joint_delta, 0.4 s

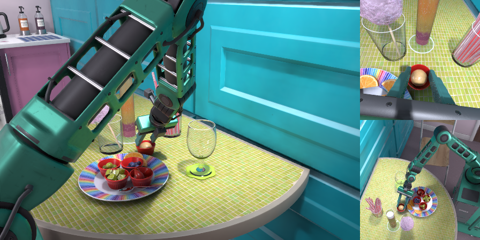R joints -1 45 34 108 -13 9 123, 784 401 54, 7 68 -73, 99 -11 0, 48. Camera 274 -518 549, 54 75 -37, 81 -59 0

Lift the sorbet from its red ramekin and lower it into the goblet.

R498505498499501497497492
